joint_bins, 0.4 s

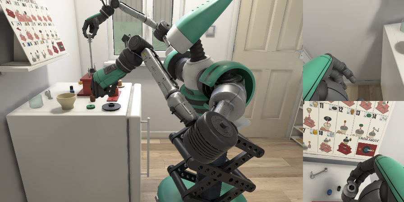R joints 19 124 23 85 114 -71 50, 556 -415 1165, 24 32 -92, 83 -55 2, 22, tips 15 28 124, 23 66 125, 7 65 125, -10 43 56, -22 42 51. L joints 91 51 -45 125 67 -91 79, 519 98 991, 7 -42 -91, -99 -13 -1, 18, tips 15 -23 124, 15 -70 126, 7 -43 74, -10 -40 66, -22 -39 60. Torso joints 117. Base. Camera 539 794 1219, -25 -90 -35, -96 27 2

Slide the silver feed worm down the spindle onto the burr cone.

134 119 120 142 119 134 134 19 128 128 128 128 128 128 128 128 128 128 128 128 128 128 128 128 128 128 128 128 128 128 50 128 128 128 128 128 128 128 128 128 128 128 128 128 128 128 128 128 128 128
